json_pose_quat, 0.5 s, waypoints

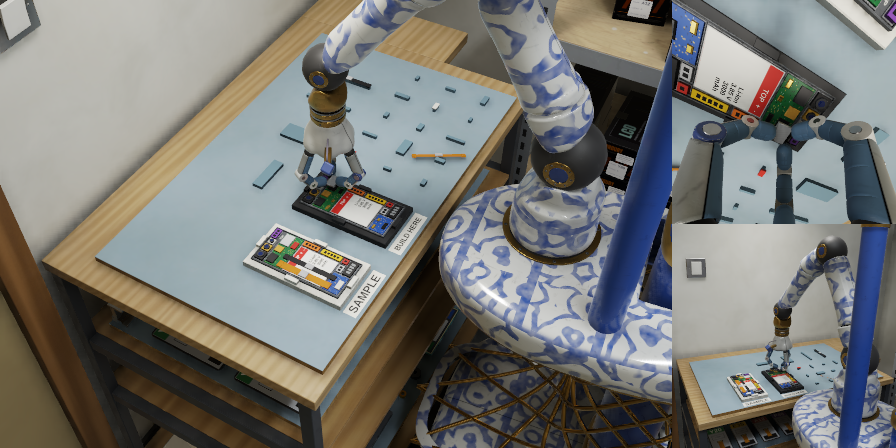R 450 20 42, 0 0 -100, 99 -13 0, 19, tips 0 -18 132, 15 9 133, -15 9 132. Base. Camera -28 999 1120, 29 -61 -74, -91 -40 -3
{"arm": {"position": [0.450, 0.020, 0.042], "rotation": [0.001, -0.751, -0.660, -0.001], "gripper": 0.019, "thumb": [0.000, -0.018, 0.132], "index": [0.015, 0.009, 0.133], "middle": [-0.015, 0.009, 0.132]}, "base": [0.000, 0.000, 0.000]}

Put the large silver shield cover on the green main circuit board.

{"arm": {"position": [0.451, 0.020, 0.034], "rotation": [-0.003, -0.754, -0.657, -0.003], "gripper": 0.016, "thumb": [0.000, -0.017, 0.131], "index": [0.014, 0.008, 0.132], "middle": [-0.013, 0.008, 0.131]}}
